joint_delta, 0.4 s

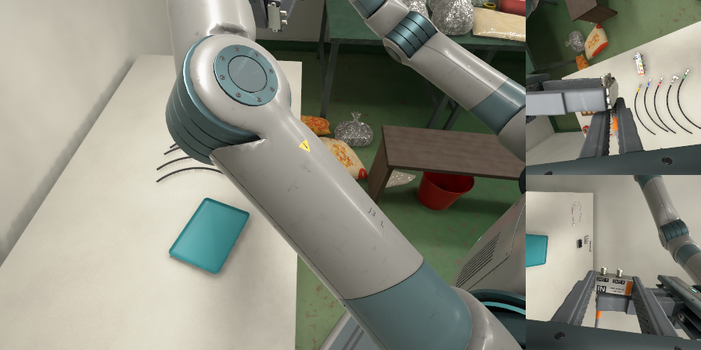R joints 92 22 -43 50 -48 104 -147, 670 -91 1296, -34 88 -33, -14 30 94, 54. L joints 124 9 -93 58 124 -81 78, 696 -75 1284, 19 -44 -88, -36 80 -48, 11. Torso joints 643. Camera 239 440 1584, 43 -49 -76, -75 -66 0

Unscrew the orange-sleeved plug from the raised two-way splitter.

R523492484490475519493490 L505465494443498446485510
